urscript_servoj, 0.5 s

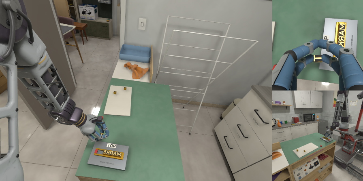R joints -11 34 137 102 -35 81, 621 -70 103, 12 -55 -82, -99 -11 -7, 0, tips 18 -3 146, 18 7 146, -18 15 146, -18 -15 146. Torso joints 505. Base. Camera 298 -204 730, 74 0 -68, 9 -99 10
servoj([-0.1890, 0.5906, 2.3894, 1.7823, -0.6179, 1.4052])
rq_move(255)
set_thumb([0.018, -0.003, 0.146])
set_index([0.018, 0.007, 0.146])
set_middle([-0.018, 0.015, 0.146])
set_ring([-0.018, -0.015, 0.146])
set_torso([0.505])
set_base([0.000, 0.000, 0.0000])

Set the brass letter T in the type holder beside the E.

servoj([-0.2930, 0.7177, 2.4263, 1.8869, -0.7792, 1.5939])
set_thumb([0.018, 0.009, 0.139])
set_index([0.018, -0.011, 0.136])
set_middle([-0.018, -0.005, 0.138])
set_ring([-0.018, 0.004, 0.138])
